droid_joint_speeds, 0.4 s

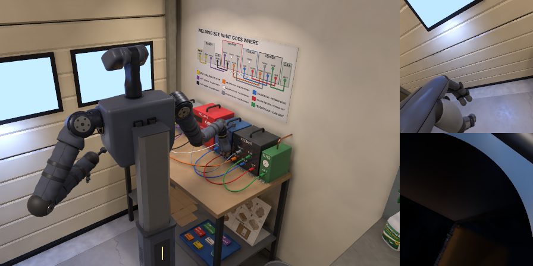R joints 19 28 57 54 -14 -90 120, 304 -697 870, 42 -8 -91, -91 -2 -42, 9, tips 12 34 124, 23 57 125, 6 58 125, -11 43 56, -22 42 51. L joints -26 40 -37 143 -29 -83 85, 289 203 986, 16 -11 -98, -87 -49 -9, 23, tips 15 -28 124, 23 -66 125, 6 -66 125, -10 -40 66, -21 -39 59. Torso joints 885. Base. Camera -1168 475 1938, 75 -50 -44, -54 -84 3

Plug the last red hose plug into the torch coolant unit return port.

[0.00, 0.00, 0.00, 0.00, 0.00, 0.00, 0.00, 1.00, -0.005, 0.002, -0.001, 0.000, 0.004, 0.003, 0.000, 0.000, 0.000, 0.000, 0.000, 0.000, 0.000, 0.000, 0.000, 0.00, 0.01, 0.00, 0.00, 0.00, 0.01, 0.01, 0.75, 0.000, 0.000, 0.000, 0.000, 0.000, 0.000, 0.000, 0.000, 0.000, 0.000, 0.000, 0.000, 0.000, 0.000, 0.000, 0.000, 0.000, 0.000, 0.000]
